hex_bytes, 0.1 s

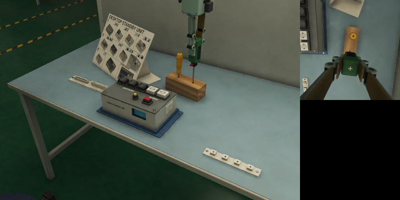R 186 512 1148, 1 100 1, 65 -2 76, 41. Base. Camera 759, -1 56 83, 100 2 0

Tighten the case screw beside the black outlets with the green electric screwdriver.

8667B2761800800800D20800800800
